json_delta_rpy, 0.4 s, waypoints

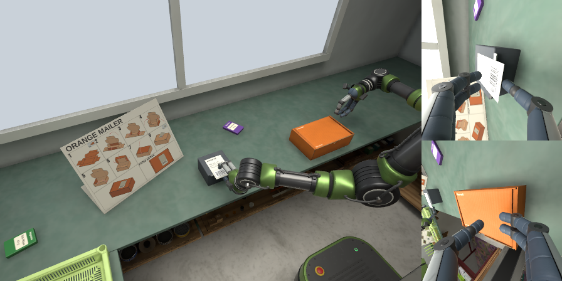R 575 -120 940, 0 59 -81, 1 -81 -59, 26, tips 0 -22 145, 12 21 146, -12 21 146. L 511 545 890, 86 0 -50, -50 -1 -86, 36, tips 0 27 146, 12 -26 147, -12 -26 147. Base. Camera -58 877 1685, 66 -31 -68, -43 -90 0

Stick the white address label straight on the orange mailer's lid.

{"right": {"position": {"x": 0.1, "y": -0.1, "z": -0.1}, "rotation": {"roll": 0.1, "pitch": 0.0, "yaw": 0.0}, "thumb": {"thumb_x": 0.0, "thumb_y": -0.3, "thumb_z": 0.0}, "index": {"index_x": 0.0, "index_y": 0.4, "index_z": 0.1}, "middle": {"middle_x": 0.0, "middle_y": 0.4, "middle_z": 0.1}}, "left": {"position": {"x": 9.9, "y": -0.1, "z": 7.8}, "grip": 0.17, "thumb": {"thumb_x": 0.0, "thumb_y": -7.8, "thumb_z": 0.0}, "index": {"index_x": 0.0, "index_y": 9.1, "index_z": 0.0}, "middle": {"middle_x": 0.0, "middle_y": 7.7, "middle_z": 0.0}}, "base": {"forward": 0.1, "left": 0.1, "turn_left": 0.0}}
